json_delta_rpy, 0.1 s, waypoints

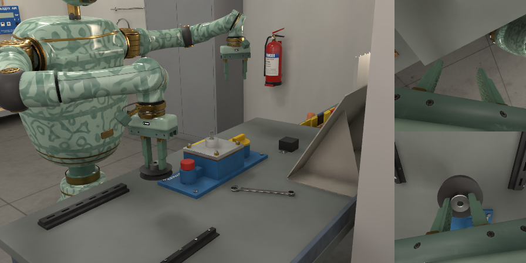R 539 -236 129, 0 -1 -100, -100 -5 0, 29. L 420 462 212, 0 0 -100, -77 -63 0, 60. Base. Camera 1091 -933 491, -50 81 -31, 86 51 -4

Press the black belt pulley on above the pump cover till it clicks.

{"right": {"position": {"x": 2.2, "y": 75.5, "z": 19.1}, "rotation": {"roll": 0.3, "pitch": -0.1, "yaw": 4.5}, "grip": 0.19}, "left": {"position": {"x": 0.0, "y": 0.4, "z": 0.5}, "rotation": {"roll": 0.1, "pitch": 0.2, "yaw": 0.0}}, "base": {"forward": -0.4, "left": 0.5, "turn_left": -0.1}}
